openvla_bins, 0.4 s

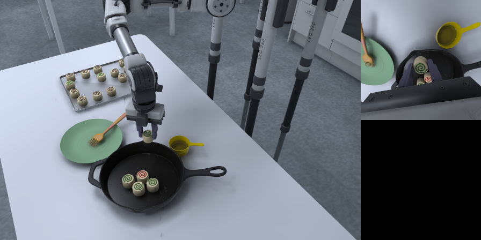R -106 46 1027, 1 73 68, 98 14 -16, 36. Base. Camera 1590, 0 -73 -68

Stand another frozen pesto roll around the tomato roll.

147 182 92 128 165 162 82 128 128 128
